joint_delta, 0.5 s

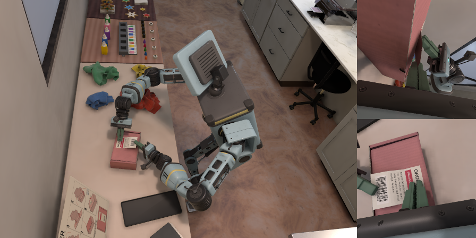R joints 103 22 -75 78 88 -63 -23, 614 -1 85, 16 56 -81, 96 -27 0, 4. L joints 102 47 -107 116 128 26 39, 527 40 86, 60 -79 -11, 13 -4 99, 0. Torso joints 392. Base. Camera 673 953 1382, -25 -61 -75, -97 22 13

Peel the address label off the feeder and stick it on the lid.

R492496496490497504493503 L502509497515502501493515 B500500500
